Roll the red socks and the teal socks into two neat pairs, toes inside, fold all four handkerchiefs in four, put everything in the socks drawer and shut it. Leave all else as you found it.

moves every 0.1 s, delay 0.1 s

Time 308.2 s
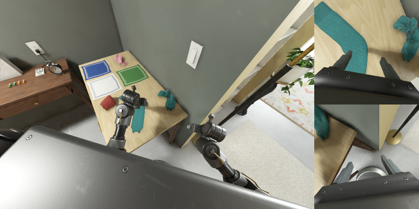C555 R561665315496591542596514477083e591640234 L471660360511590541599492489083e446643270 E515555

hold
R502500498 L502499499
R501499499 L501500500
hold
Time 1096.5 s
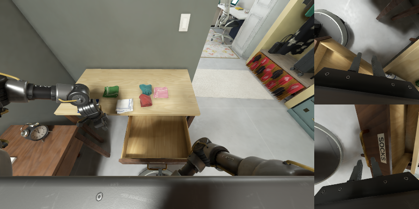C552 R506688265500577564500436577026e563633283 L415659326500600500457500590031e370554306 E500552

R525493502492500500500
R516496501495500500500
R506499501498500500500
hold
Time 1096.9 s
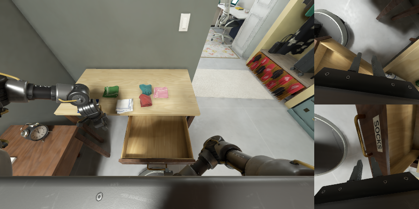C552 R514686266500583556500444583026e573632285 L415659326500600500457499590031e370554306 E500552

hold
R500500500
R500498499 L501498500
R500491499e500491500 L501491500e500491500
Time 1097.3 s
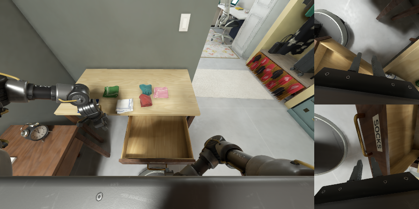C552 R514686266500583556500444583026e573632284 L415659326500600500457500590031e370554306 E500552

R500483500e500482500 L500483500e500482500
R500476500e501477501 L500476500e499477500
R500473500e501478500 L500473499e499476499
R500474500e501478500 L500474500e499476499
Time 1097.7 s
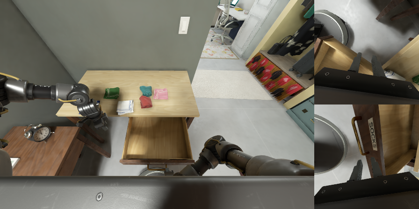C552 R514686266500583556500444583026e573632284 L416659326500600500457499590031e370554306 E500552

R501478500e500478500 L500478500e500477500
R501482500e500479500 L500482500e501480501
R500488500e499480501 L500488500e501485501
hold
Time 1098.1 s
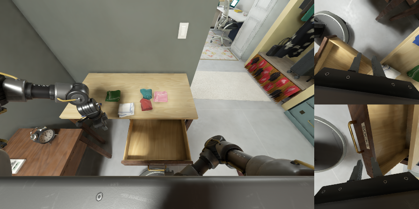C552 R514685266500583556500444583026e573631285 L415658326500600501457499590031e370553306 E500552

hold
L500500500
hold
hold
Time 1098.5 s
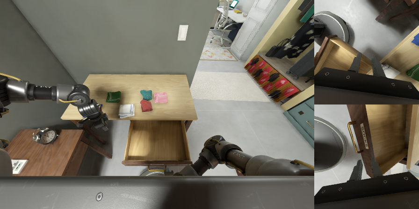C552 R514687266500583556500444583026e573632284 L415660326500600500457500590031e370554306 E500552

R505499515495497499500
R509498529491494497500
R512498537489492497500
R512498536488491497500
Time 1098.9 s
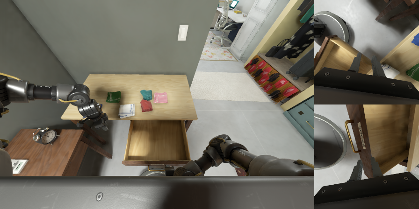C552 R516686272500586550495450586026e582631285 L416660326500600500457499590031e371554306 E500552

R512497536489491497500
R511497534490492497500
R510497535491492497500
R511498535492492497503
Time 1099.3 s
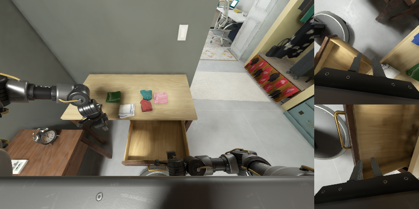C552 R521685288500594533481468593026e598637258 L415660326500600500457500590031e370554306 E500552

R516497531493490497500
R521496526496487497500
R524496522498484496500
R525495521499482496504
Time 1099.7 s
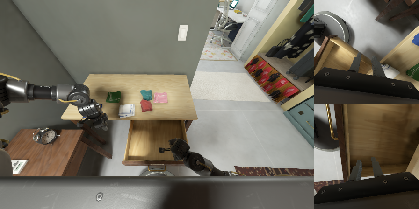C552 R528684300499597523465478591029e589643239 L416660326500600500457500590031e370554306 E500552

R525495520498482496500
R524495520498482496500e482504492
R524495520498482496500e483504499
R525495520498483496504e482503502 L500500500
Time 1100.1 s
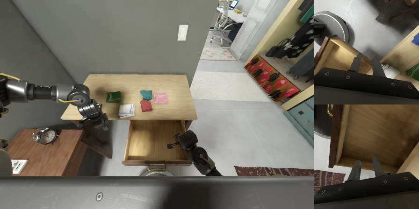C552 R538682308498598520441483579033e580645235 L415660326500600500457499590031e370554306 E500552

R525495520498483496500
R524495520498482496500
R524495520498482496500
R524495520498483496500
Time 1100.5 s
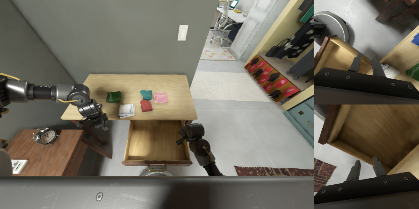C552 R547680316498599516424488564037e573646236 L415660326500600500457499590031e370554306 E500552

R518496514498488496500
R508498507499494498503
hold
hold
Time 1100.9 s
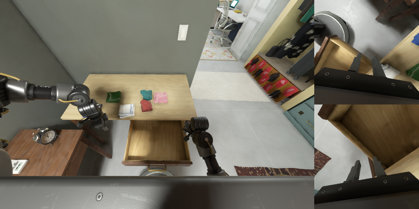C552 R554679322500599513413493550037e570646241 L415660326500600500457500590031e370554306 E500552

hold
hold
hold
hold
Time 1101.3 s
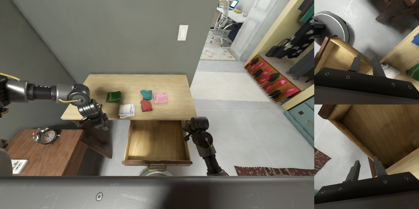C552 R554679322500599514414493550040e570646241 L415660326500600500457500590031e370554306 E500552

Re513499504
Re523497509
Re527496513
Re524495514
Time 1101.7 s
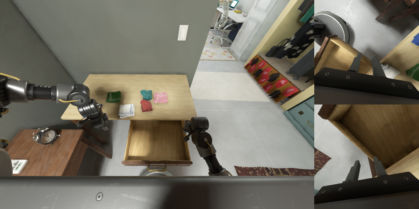C552 R554679322500599514414493550040e578645245 L416660326500600500457499590031e370554306 E500552

Re523494516
Re522493518
Re521492520
Re520491522
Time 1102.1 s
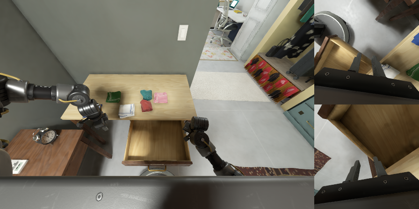C552 R554679322500599514414493550040e587642252 L415660326500600500457499590031e370554306 E500552

Re519490523
Re518489524
R500499500e516487526
Re515485527
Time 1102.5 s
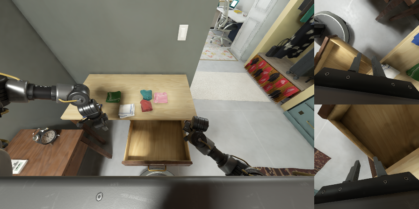C552 R554679322500599514414493550040e595637262 L415659326500600500457500590031e370554306 E500552

Re512487523
hold
hold
hold
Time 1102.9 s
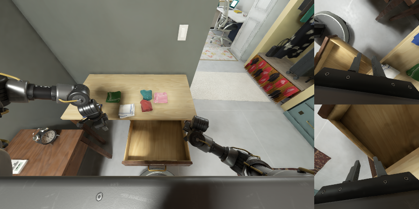C552 R554679322500599514414493550040e598634268 L415660326500600500457500590031e370554306 E500552

hold
R501499502501500499500
R502497508503500497500
R504493515505500495500
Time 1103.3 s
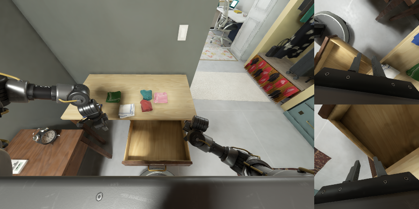C552 R555678322501599515414493550040e598633269 L415659326500600500457499590031e370554306 E500552

R505490522508499494500
R506486528511499492500e505493511
R505481534514498491500e506491513
R503475541517497491500e507488517
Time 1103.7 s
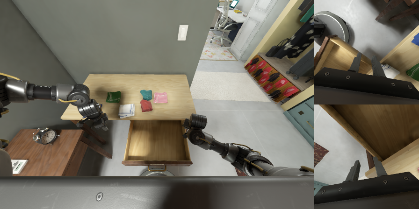C552 R557674332511596527412496548040e601630274 L415659326500600500457499590031e370554306 E500552

R498471545520496492500e508486519
R492467548522495493500e510484521
R485463548524492495500e511481522
R477461545524489498500e512478522
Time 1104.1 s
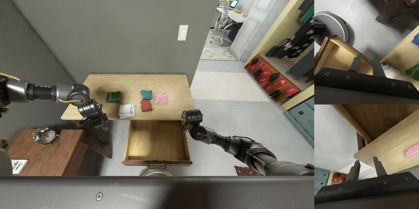C552 R555661352519582554409494541040e604623283 L415659326500600500457500590031e370554306 E500552

R469462540524486501500e512476522
R462466532521483504500e513475521
R457471522517480506500e514473520
R456481510511478507500e515472518
